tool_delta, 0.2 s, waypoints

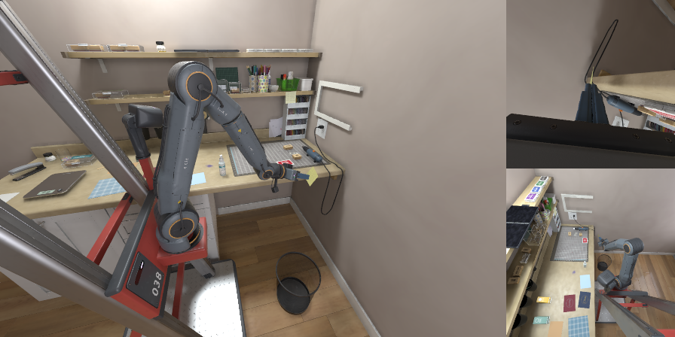R 267 507 766, 82 41 39, -52 28 81, 0. Camera 1351, 0 51 86, 100 1 0

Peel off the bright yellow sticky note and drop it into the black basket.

R564484514497520505501
